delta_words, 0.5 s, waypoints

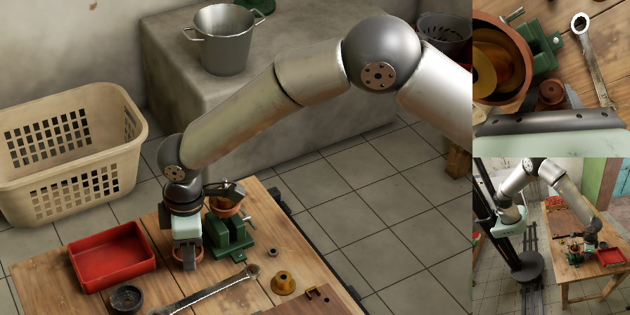R -90 958 811, 0 100 0, 12 0 -99, 51. Camera 973, 0 67 74, 100 0 0

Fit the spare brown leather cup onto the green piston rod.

R up 29 ccw 4 close 2
